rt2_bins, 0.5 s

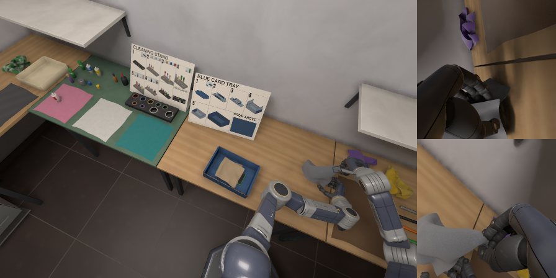R 598 -148 199, 9 -13 -99, 100 -2 9, 0, tips 15 44 123, 21 57 126, 4 55 125, -12 50 122, -27 53 109. L 572 -146 55, 52 53 -67, -70 71 1, 28, tips 15 -25 125, 21 -68 125, 4 -69 126, -12 -69 122, -28 -71 109. Base. Camera 61 334 1004, 48 15 -86, 38 -93 5

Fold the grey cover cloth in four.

0 128 128 128 128 128 128 255 128 128 128 128 128 128 128 128 128 128 128 128 128 128 128 129 130 129 128 128 128 185 129 126 128 128 129 128 128 129 128 128 131 128 128 131 128 128 128 128
